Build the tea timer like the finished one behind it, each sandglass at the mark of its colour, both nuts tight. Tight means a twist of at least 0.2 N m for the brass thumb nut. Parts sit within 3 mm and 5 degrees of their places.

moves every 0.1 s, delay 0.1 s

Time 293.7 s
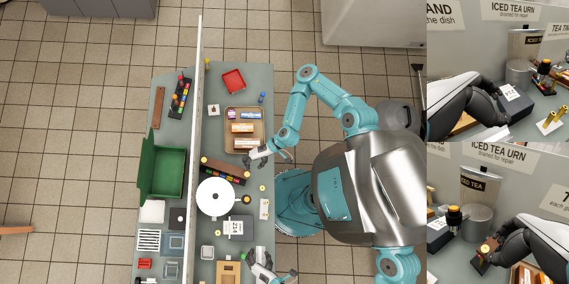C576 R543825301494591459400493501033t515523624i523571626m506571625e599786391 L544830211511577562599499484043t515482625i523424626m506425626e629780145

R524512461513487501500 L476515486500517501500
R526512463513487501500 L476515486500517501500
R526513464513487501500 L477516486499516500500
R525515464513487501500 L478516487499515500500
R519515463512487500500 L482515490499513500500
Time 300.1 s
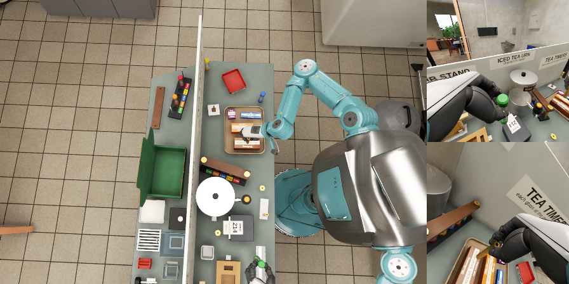C576 R536818335500600500404500528004t515535624i525553626m507555625e594778393 L539770210509578562599500486017t515471625i524439626m507439625e617761142

L533515521501492500500
R500500500 L525528515501492500500
Rt504514496m499494497 L515540509501492499500
L507550504500492499500
L502556501500492500500
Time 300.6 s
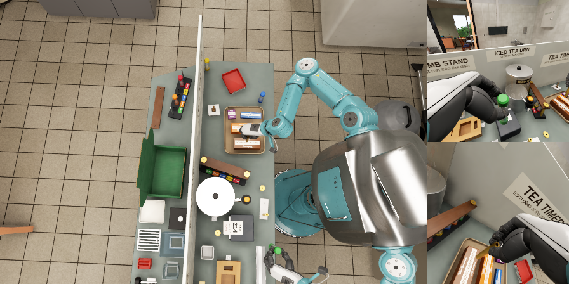C576 R536818336500600500405500530004t515535624i525553626m507555625e594777393 L553780219499578563600500501017t515471625i524439626m507439625e630759138

L502557500500492500500
L502553500500492500500
L501548500500493500500
L500538500500495500500
L500525500499496500500e500511503
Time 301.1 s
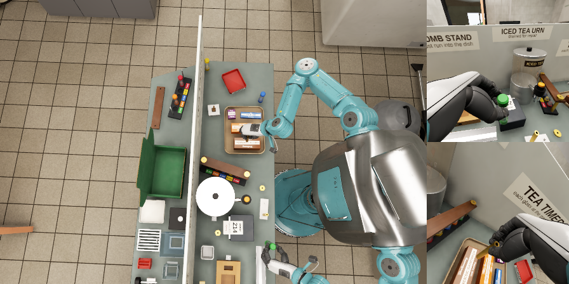C576 R536818336500600500405500530003t516536624i525554626m506555625e594777393 L554808219491578562599500515017t515471625i524439626m507440625e634768140

L500513499
L500505500
hold
hold
Lt503484496m499504499
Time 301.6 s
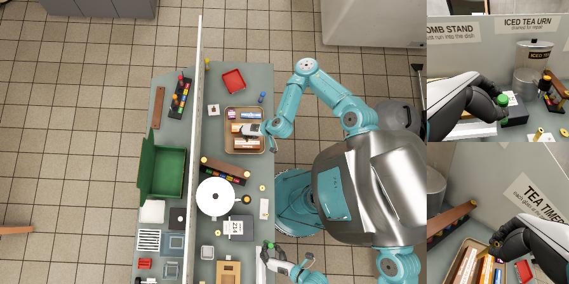C576 R536818336500600500405500530003t516536624i525554626m506555625e594777393 L554815219489578561598500518017t515471625i524439626m507440625e634771141

hold
B499497501
B497493503
B495488505
Rt503513496i497491497 B492483507
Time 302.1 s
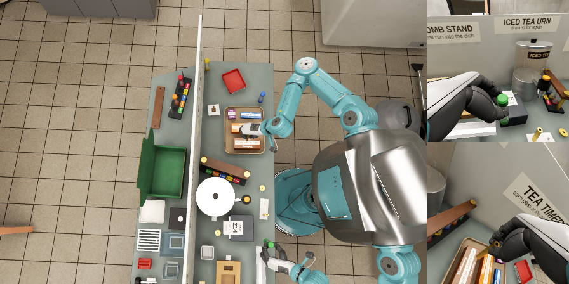C576 R536818337500600500404500530003t516536624i525554626m506555625e594777394 L555815220488578561598500519017t515471625i525439626m506439625e635771142

B490478509
L500500500 B488473511
B486468513
B485464515
B483460516
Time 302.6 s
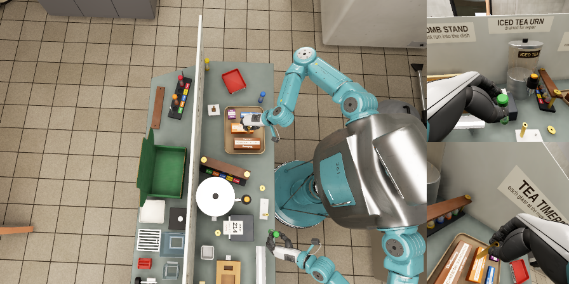C576 R538818348500600500403500526004t516536624i524554626m506555625e593777406 L561815232486578561597500523017t515471625i525439626m506439625e643771155

B481456518
B480452519
B478449521
B477446522
B476443523
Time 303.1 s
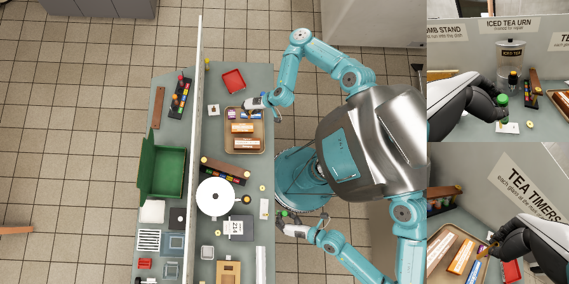C576 R539818367500600500402500519004t516536624i524554626m506555625e591777428 L572815253481578560595500530017t515471625i525439626m506439625e658771182

B475440524
B474438526
B473436527
Li498512496 B472434527
Ri497490496m500496498 B472433527
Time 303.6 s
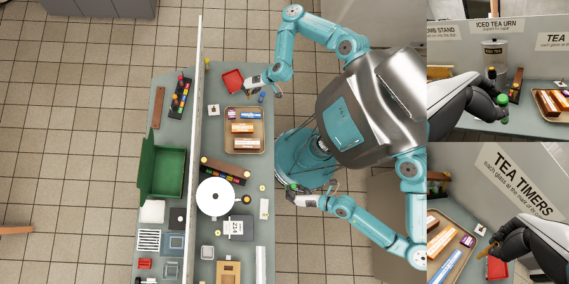C576 R540818392500600500400500509004t516536624i524554626m506555625e585778457 L583815281476578557592500539017t515471625i525439626m506439625e676771218

B472432527
B472432528
B471432528
B471432528
B472432527
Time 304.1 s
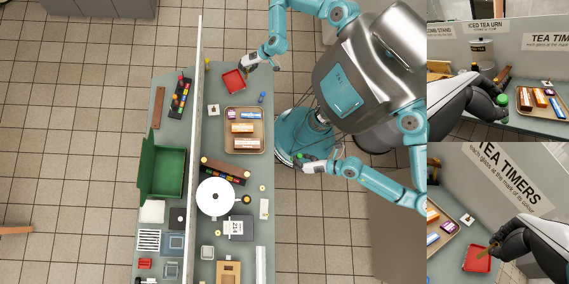C576 R537818419500600500400500498004t516536624i524554626m506555625e575778489 L591815314470578555587500549017t515471625i525439626m506440625e691771261

B473433527
L499500500 B473435526
B473437526
B474440525
B476442524
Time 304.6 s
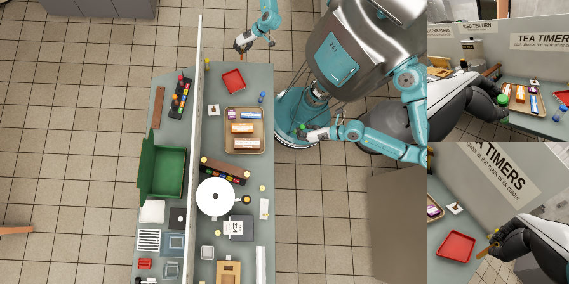C576 R532818446500600500401500488004t516536624i524554626m506555625e563777519 L597815347464578551582500557017t515471625i525439626m506440625e700771304

B477445522
B478447521
B479451520
B480455519
B482459517
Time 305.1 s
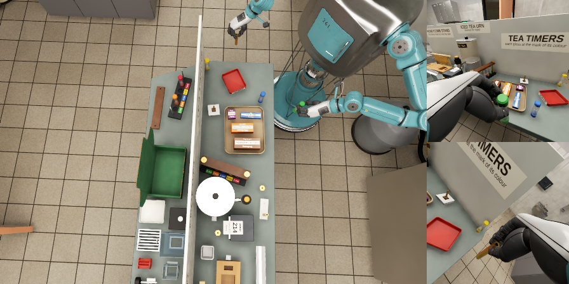C576 R526818467500600500402500480004t516536624i524554626m506555625e550777543 L598815373460578548577500564017t515471625i525439626m506440625e705771340

B484463515
B486467513
B488471512
B490476510
B492481508
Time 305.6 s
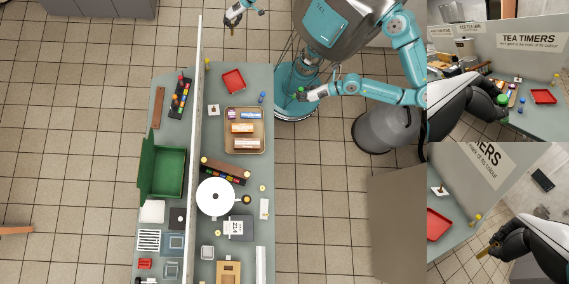C576 R521818479500600500403500475004t516536624i524554626m506555625e541777558 L598815390458578546574500568017t515471625i525439626m506440625e707771364

B494486506
B496491504
hold
B499498501
B500495502
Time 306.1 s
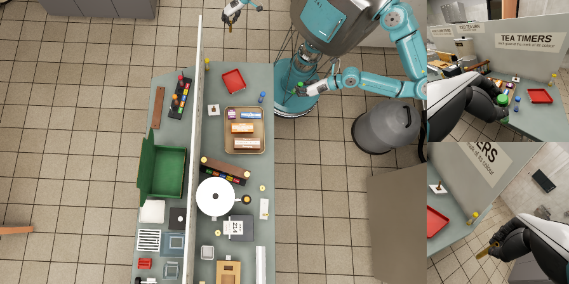C576 R519818483500600500404500473004t516536624i524554626m506555625e537777563 L598815395457578545572500569017t515471625i525439626m506440625e707771372

B500489505
B501484508
B501479511
B501475513
B501471515
